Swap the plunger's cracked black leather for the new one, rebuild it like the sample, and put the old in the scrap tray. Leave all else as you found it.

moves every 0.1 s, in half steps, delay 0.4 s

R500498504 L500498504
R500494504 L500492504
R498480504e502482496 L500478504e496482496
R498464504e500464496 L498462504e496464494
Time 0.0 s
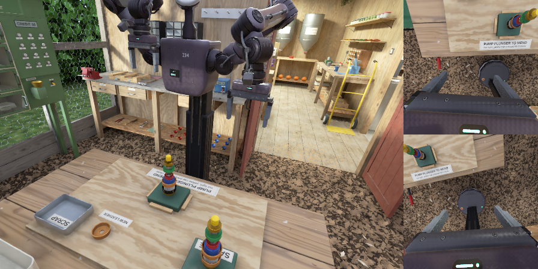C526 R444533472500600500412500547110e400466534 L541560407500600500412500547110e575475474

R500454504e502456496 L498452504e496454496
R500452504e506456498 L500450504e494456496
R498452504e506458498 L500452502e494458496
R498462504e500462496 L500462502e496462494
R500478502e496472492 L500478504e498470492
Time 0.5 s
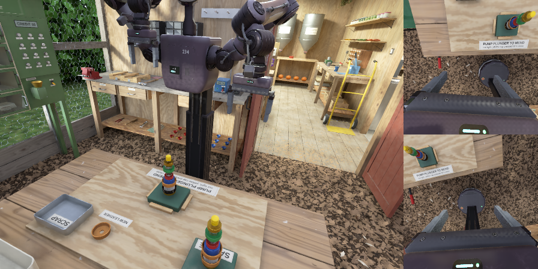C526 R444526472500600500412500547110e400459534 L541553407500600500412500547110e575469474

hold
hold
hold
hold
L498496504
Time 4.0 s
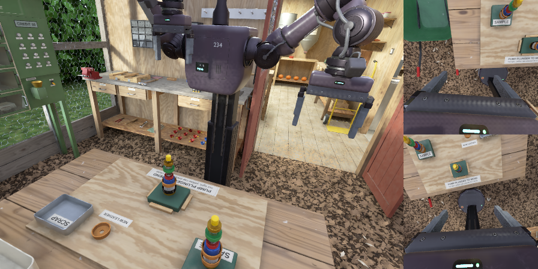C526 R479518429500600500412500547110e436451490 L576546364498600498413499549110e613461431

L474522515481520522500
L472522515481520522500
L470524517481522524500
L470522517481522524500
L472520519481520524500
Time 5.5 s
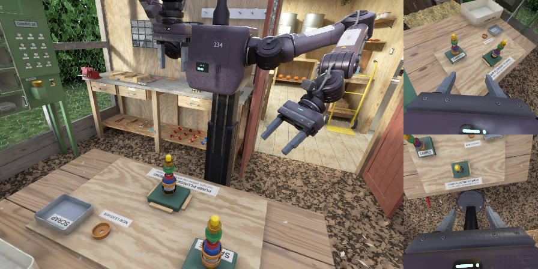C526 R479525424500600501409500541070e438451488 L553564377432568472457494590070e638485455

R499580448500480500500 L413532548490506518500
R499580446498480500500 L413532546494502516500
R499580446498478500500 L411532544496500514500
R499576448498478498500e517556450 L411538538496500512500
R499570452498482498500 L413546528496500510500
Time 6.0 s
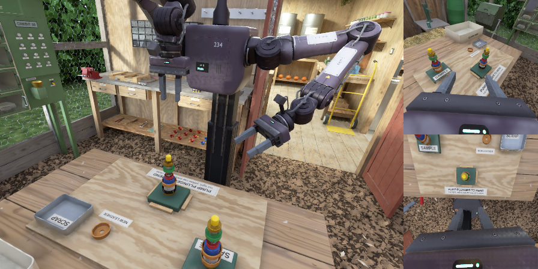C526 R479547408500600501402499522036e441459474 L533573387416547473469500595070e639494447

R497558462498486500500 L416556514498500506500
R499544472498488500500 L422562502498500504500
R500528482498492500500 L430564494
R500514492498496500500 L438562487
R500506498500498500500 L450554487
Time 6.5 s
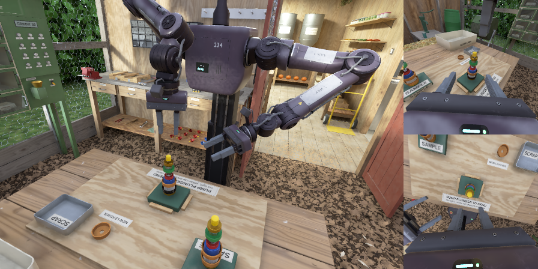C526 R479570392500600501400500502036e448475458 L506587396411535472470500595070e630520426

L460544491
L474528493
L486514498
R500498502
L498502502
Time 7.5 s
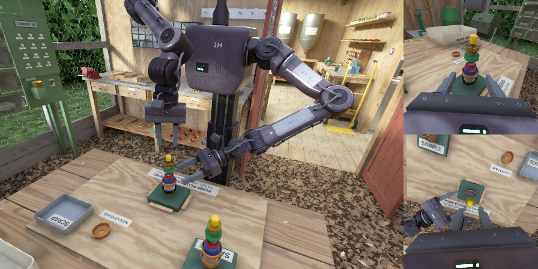C526 R479574389500600500400500498036e450478455 L488605392410534472470500595070e615542417

R500498506 L502496504
hold
R500498504
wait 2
R502510502 L494502500
R502524502e496522490 L484506498
R502540502498498502500e488540486 L472510493
R500552502 L464514489e466520485
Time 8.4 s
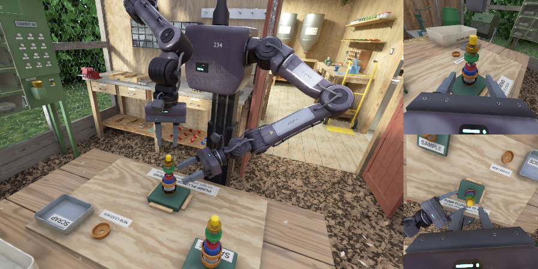C526 R479574390500600500400500498036e450478456 L488605392410534472470500595070e615542417

R500546502500500500500 L460514489502500500500e462520485
R500530502 L462514489e464520487
R502514504 L474510493
L484506498
hold
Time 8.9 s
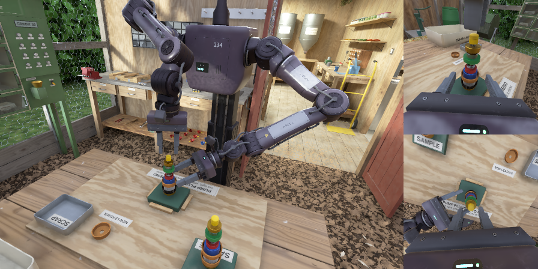C526 R479583389500600500400500497036e449485453 L482607391410534472470500595070e610545415

L500500500
R500498502500500500472 L500500500500500500472
hold
hold
hold
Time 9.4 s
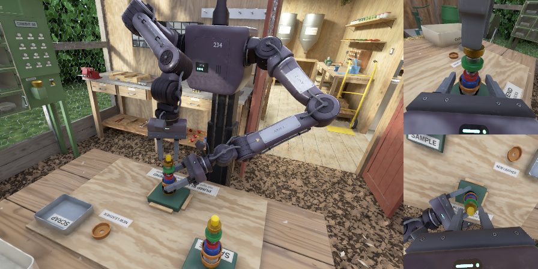C526 R479587390500600500400500497036e449487452 L476610388410534472470499595070e604549413

hold
L502498504
hold
L502498504500500500493
hold
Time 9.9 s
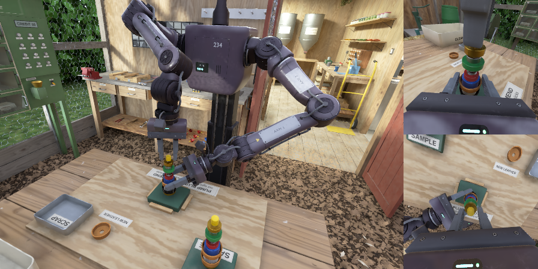C526 R479587389500600500400500497025e449487452 L476610388410535472470499595049e604549413

R500494504
R500490504
R500482504
R500472504
R502466504
R498470502
R470474503
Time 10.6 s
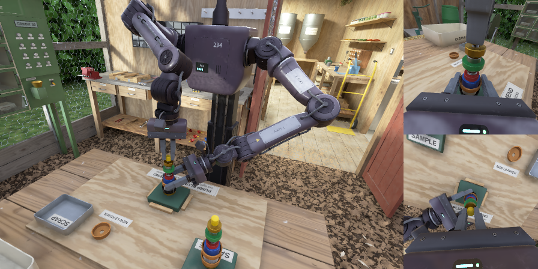C526 R479587389500600500400500497015e448487452 L476610388410535472470499595048e604549413

R442484507
R420504508
R408522508
R408540508e462516511
R416554508e462532507
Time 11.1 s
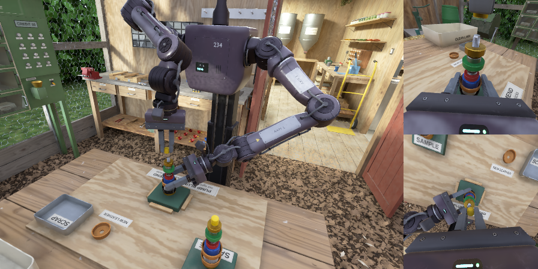C526 R477579389499600500400499497015e447483454 L476610388410535472470499595048e604549413

R436568506e464558499
R454586507e470574495
R474596505
R490598504e496576488
R498594504e504580488
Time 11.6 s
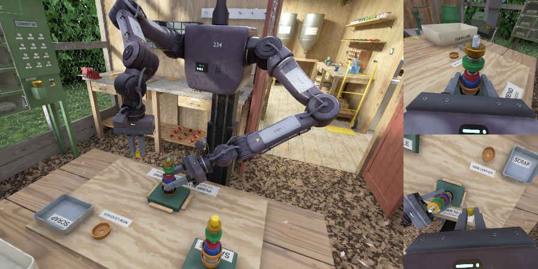C526 R451589391500600500400500497015e433490458 L476610388411535472470499595048e604549413

R500588504e512572488
R502568502e516556490
R502548502e512546496
R500532502
R500522504498500500515
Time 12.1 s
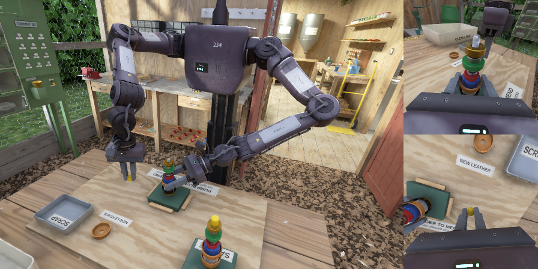C526 R445613392500600500400500497015e431507456 L476610388411535472470499595048e604549413

R502510502
hold
hold
hold
hold
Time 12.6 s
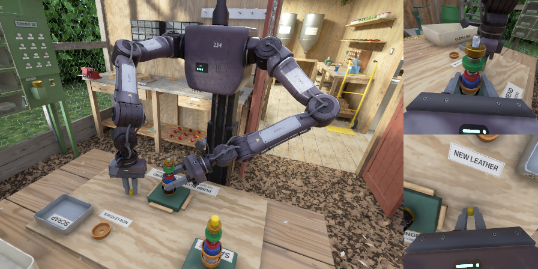C526 R445627392500600500400500497015e433518455 L476610388411535472470499595048e604549413

hold
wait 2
R502488502
R502474502500500500512
R500454502
R500434504
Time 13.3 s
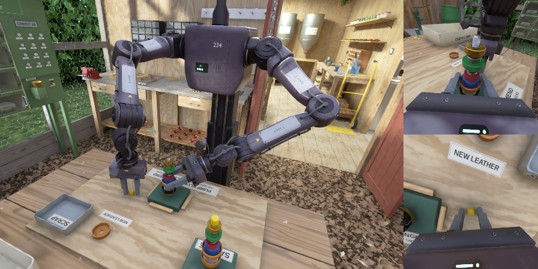C526 R445627392500600500400500497030e433518455 L476610388411535472470499595048e604549413

R500416504
R502404502
R504398502e498440506
R506398504
R522404503
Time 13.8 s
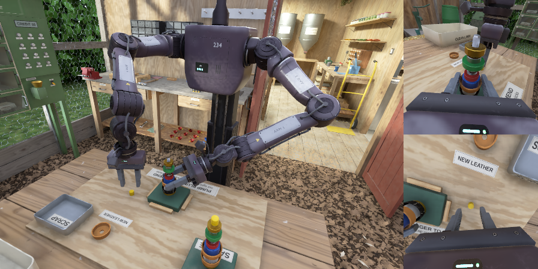C526 R445613392500600499400500497042e429509457 L476610388411535472470499595048e604549413

R542414499
R568434498e534464487
R586454496e551464479
R596474496502500500500e559478473
R598490496e559496471
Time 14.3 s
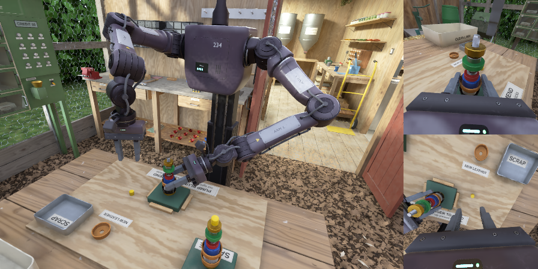C526 R450586391500600499400500497042e428494460 L476610388411535472470499595048e604549413

R586512496
R568532500
R538542501
R512546502
R500536502
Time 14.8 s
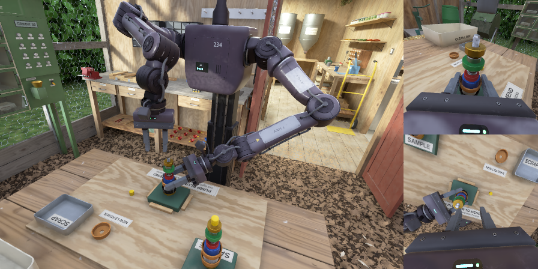C526 R472580390500600500400500497042e440489455 L476610388411535472470499595048e604549413

R500524502
R500512504
hold
hold
R502498502500500500478
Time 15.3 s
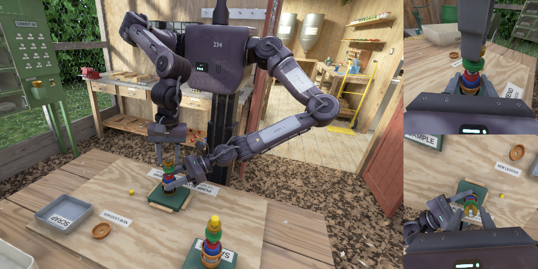C526 R479591389500600500400500497042e445496451 L476610388411535472470499595048e604549413

hold
R500498504
hold
hold
hold
R500498502500492500500
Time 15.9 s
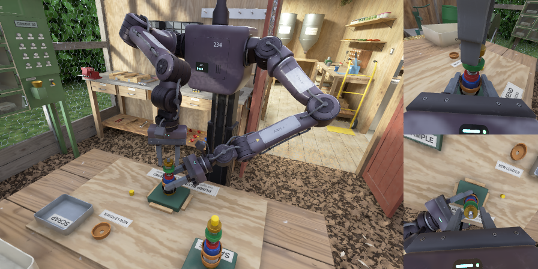C526 R479592389500600500400500497042e445497450 L476610388411535472470499595048e604549413

R500498502500454500500
R500498502500414500500e516476500
R502498502498394500500
R502498502498390500500
R502498502500390500500
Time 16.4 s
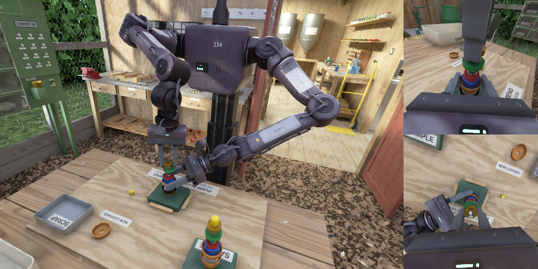C526 R479592389500600501400500495029e445497451 L476610388410535472470499595048e604549413

R502498502500392500500e514484500
R502498504498392500500e502496500 L500498502
R504498504500390500500e500502500
R504498504500390500500e500502500
R504498504500390500500e500502500
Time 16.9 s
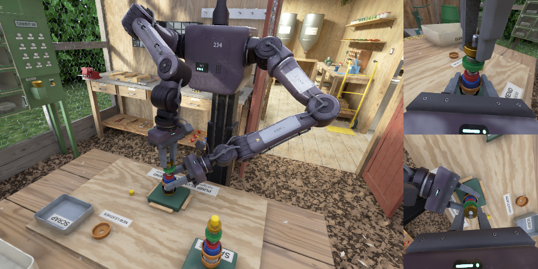C526 R479592389500600500456500410029e450489451 L476610388410535472470499595048e604549413

R504498506500392500500e498502500
R504498506500392498500e498502500
R502498506500390498500e498502500
R502498508500390500500e498502500
R502498508500392500500e498502500
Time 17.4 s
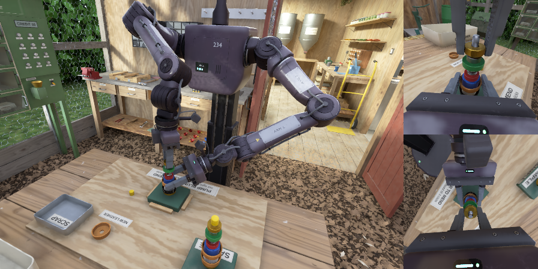C526 R479592389499600500546500411029e450489451 L476610388410535472470499595048e604549413

R502498508500392500500e500500500
R502498508500390500500e498502500
R500498508502390500500e500502500
R500498508502392500500e502504498
R500498508500392500500e498502500
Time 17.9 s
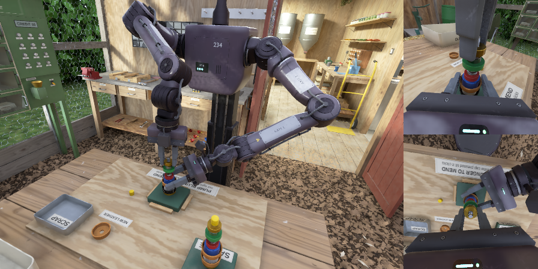C526 R479592389500600499600500495029e450489451 L476610388410535472470499595048e604549413

R498498508500392500500e502502498
R498498506502390500500e502504498
R498498506500390500500e502504498
R498498506500392500500e508496498
R498498506500392500500
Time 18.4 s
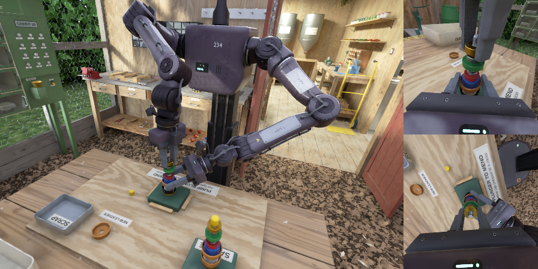C526 R480592389500600500554500584029e449489451 L476610388410535472470499595048e604549413

R498498504500398500511
R498498504500430500500
R498498504500476500500
R500498502500536500500
R500500502500586500500
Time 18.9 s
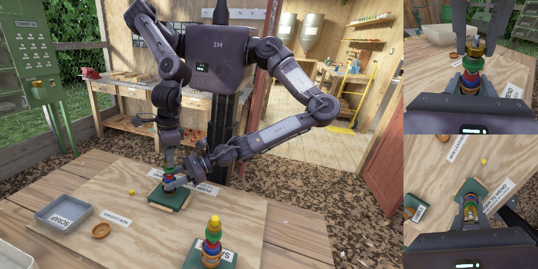C526 R480592389500600500454500589029e451486452 L476610388410535472470499595048e604549413

R500500502500606500500
R500498502500610500500
R500498504500610500500
R500498504500608500500
R500498502500608500500
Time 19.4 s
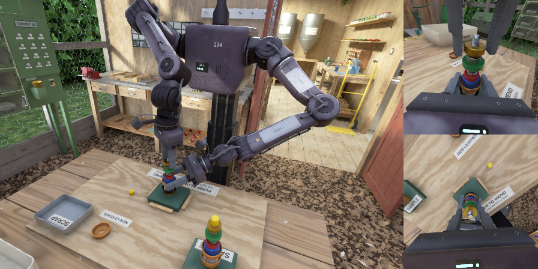C526 R479592389500600500455500589040e451487452 L476610388410535472470499595048e604549413

R500500502500608500500
R500500502500608500500
R500498502500610500500e500518496
R500498502500610500500e502508498
R502498502500608502500e504504498
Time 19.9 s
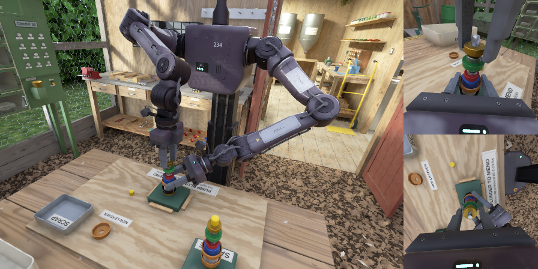C526 R479591389501600500555500583040e445495451 L476610388410535472470499595048e604549413

R502500504500608500500e508500496
R502500502500610500500e504494500
R500498502500610500500
R500498504500610500500e502504498
R500500504500608500500e506496498
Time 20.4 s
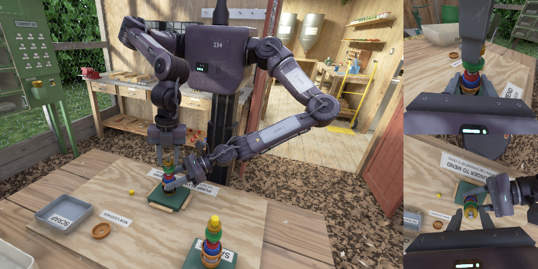C526 R479592389500600500600500494040e444499451 L476610388410535472470499595048e604549413

R500498502500608500500e504502498
R500498502500610500500e500504500
R500498502500610500500e504502498
R500498502500608500500e504502498
R502500504500608500500e504500498
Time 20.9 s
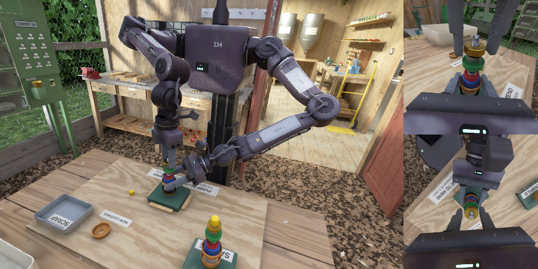C526 R479592389500600500545500411040e444499451 L476610388410535472470499595048e604549413

R500500504500610500500e504500498
R500498502500610500500e504502498
R500498502500610500500e504502498
R502500502500602500480e504494500
R502500502500568500500
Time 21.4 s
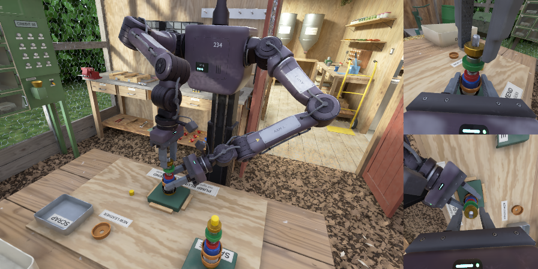C526 R479592390500600500437500423040e444499451 L476610388410535472470499595048e604549413

R500498504500532500500
hold
hold
hold
R500498504500500500500
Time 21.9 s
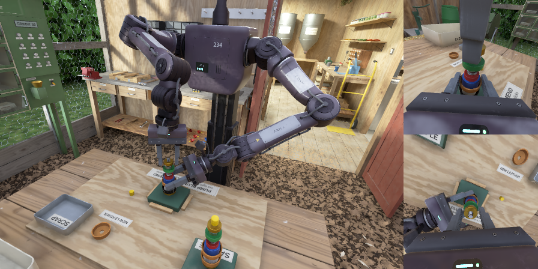C526 R479592389500600500400500493040e445498450 L476610388410535472470499595048e604549413

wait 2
R500498504500454500500
R500498504500406500500e514474500
R502498504500392500500
R502498504500392500500
R502498504500390500500e520472500
R502498504500390500500
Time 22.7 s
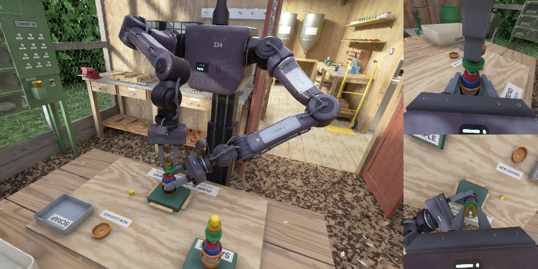C526 R479592389500600500404500473029e446496451 L476610388410535472470499595048e604549413

R502498504500392500500e512484500
R502498504500392500500e504496500
R502498504500390500500e502500500
R502498504500390500500e500502500
R502498506500390500500e500500500
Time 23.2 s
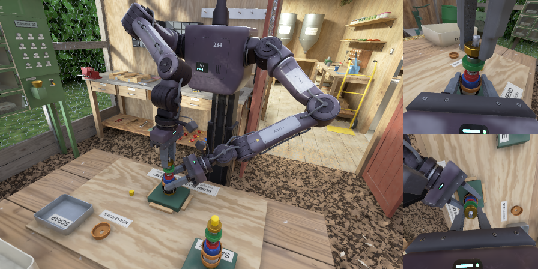C526 R479592389500600500475500403029e449489451 L476610388410535472470499595048e604549413

R502498506500390500500e502498500
R502498506500392500500e502500500
R502498506500392500500e498504500
R502498506500390500500e500504498
R502498506500390500500e500504498
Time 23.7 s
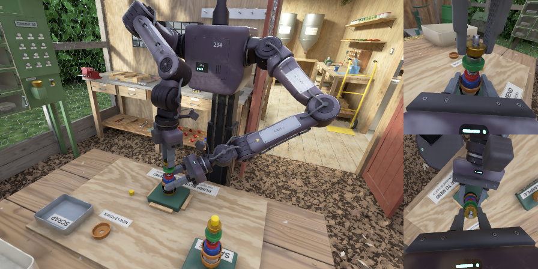C526 R479591389500600500564500423029e449489451 L476610388410535472470499595048e604549413

R502498506500392500500e500502500
R500498506500392500500e500502500
R500498506500390500500e502502498
R500498506500390500500e502502498
R500498506500392500500e502502498
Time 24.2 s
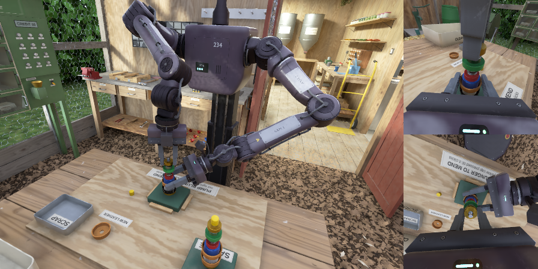C526 R479591389500600500599500517029e450488451 L476610388410535472470499595048e604549413

R500498506500392500500e502504498
R500498506500390500500e506498498
R500498506500390500500
R500498504500390500500
R500498504500398500511
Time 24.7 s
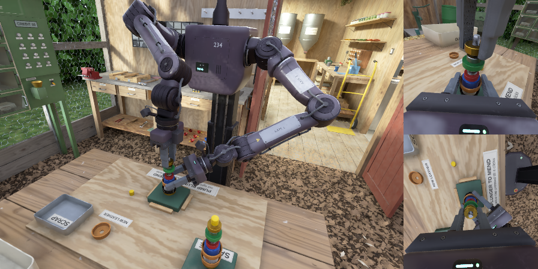C526 R479591389500600500535500594029e450488452 L476610388410535472470499595048e604549413

R498498504500432500500
R500498504500476500500
R500498504500536500500
R500500502500586500500
R498500502500606500500
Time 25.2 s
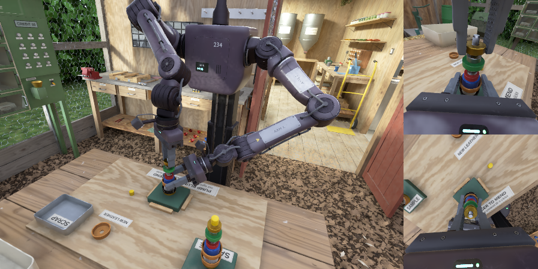C526 R479591389500600500438500578029e453483452 L476610388410535472470499595048e604549413

R500498502500610500500
R500498502500610500500
R500500502500608500500
R500500502500608502500
R500498502500610502500
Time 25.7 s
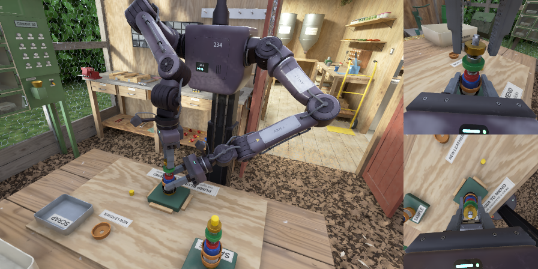C526 R479591389501600500474500597040e451486452 L476610388410535472470499595048e604549413

R502498504500610500500
R502500504500608500500
R500500502500608500500e498516498
R500498502500608500500e500502500
R500498502500608500500e500502500
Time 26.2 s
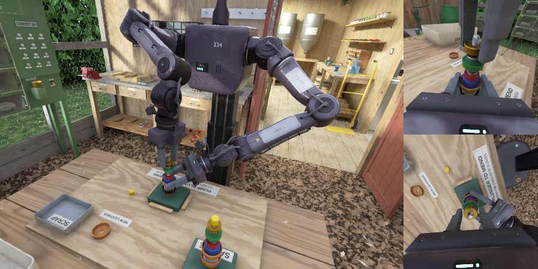C526 R479591389500600500571500570040e446495451 L476610388410535472470499595048e604549413

R500498504500610500500e500502500
R500498502500610500500e504500498
R502498502500608500500e502506498
R502500502500608500500e504504498
R500500502500610502500e504496500
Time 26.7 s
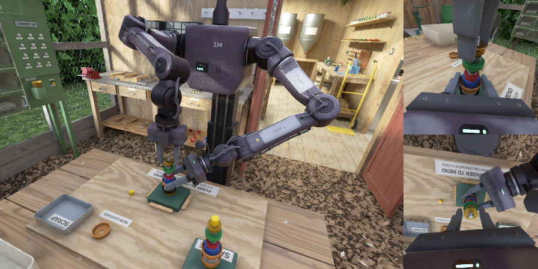C526 R479591389500600500597500474040e444499451 L476610388410535472470499595048e604549413

R500498502500610502500e506498498
R502498504500610500500e500502500
R500500504500608500500e500502500
R500500502500608500500e500502500
R500498502500610500500e504502498
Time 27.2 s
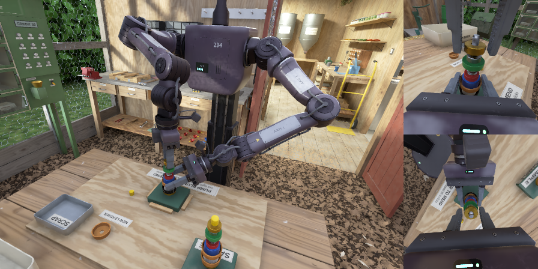C526 R479591389500600500525500403040e444499451 L476610388410535472470499595048e604549413

R500498502500610500500e506498498
R500498502500610500500e504502498
R502500504500602500480e502506498
R500500504500568500500
R500498502500532500500
